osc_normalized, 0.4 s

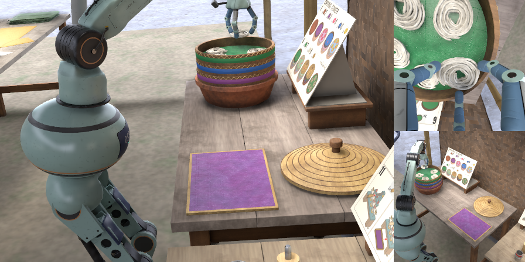R 473 459 241, 0 0 -100, 31 95 0, 73, tips 0 -45 147, 39 22 146, -39 22 147. Base. Camera 387 -1579 690, -5 92 -38, 100 2 -8

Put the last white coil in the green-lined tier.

[0.008, 0.004, -0.146, 0.000, 0.000, 0.000, 0.18, 0.000, 0.000, 0.000, 0.000, 0.000, 0.000, 0.000, 0.000, 0.000, 0.000, 0.000, 0.000]
